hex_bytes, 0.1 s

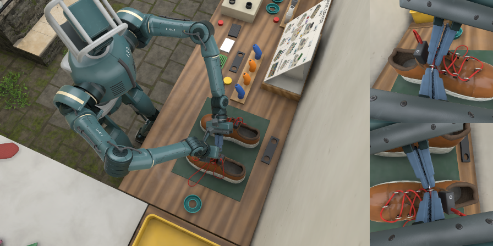R 107 1276 445, 47 87 14, 86 -42 -30, 3. L 123 1286 477, -1 57 -82, -86 42 30, 2. Base. Camera 1392, -2 90 43, 100 2 0

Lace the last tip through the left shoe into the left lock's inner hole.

800800800800800800E0A800800800800800800FFF800800800
